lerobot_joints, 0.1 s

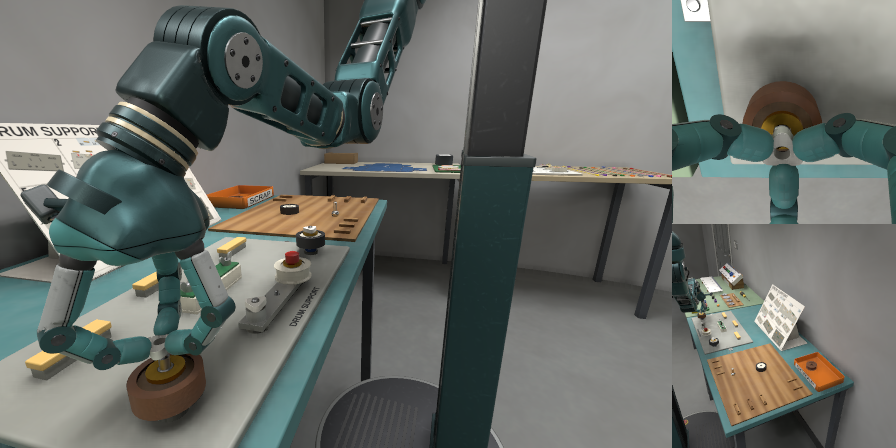R joints -83 37 67 -12 -66 -162, 165 556 61, 0 0 -100, -40 -92 0, 14, tips 0 -16 136, 13 8 136, -12 7 136. Torso joints 744. Base. Camera -49 719 234, 33 -90 -28, -94 -34 -1
{"j1.pos": -83.3, "j2.pos": 36.6, "j3.pos": 67.4, "j4.pos": -11.8, "j5.pos": -65.6, "j6.pos": -161.8, "grip.pos": 9, "thumb_x.pos": 0.0, "thumb_y.pos": -16.3, "thumb_z.pos": 136.2, "index_x.pos": 13.2, "index_y.pos": 7.6, "index_z.pos": 136.5, "middle_x.pos": -12.4, "middle_y.pos": 7.2, "middle_z.pos": 136.5, "t1.pos": 743.5, "forward.pos": 0.0, "left.pos": 0.0, "turn_left.pos": 0.0}

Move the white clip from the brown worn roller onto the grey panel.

{"j1.pos": -83.2, "j2.pos": 35.7, "j3.pos": 70.2, "j4.pos": -12.2, "j5.pos": -67.6, "j6.pos": -161.3, "grip.pos": 7, "thumb_x.pos": 0.0, "thumb_y.pos": 6.6, "thumb_z.pos": 116.4, "index_x.pos": -14.8, "index_y.pos": -8.4, "index_z.pos": 104.2, "middle_x.pos": 14.6, "middle_y.pos": -8.8, "middle_z.pos": 104.3, "t1.pos": 743.5, "forward.pos": 0.0, "left.pos": 0.0, "turn_left.pos": 0.0}
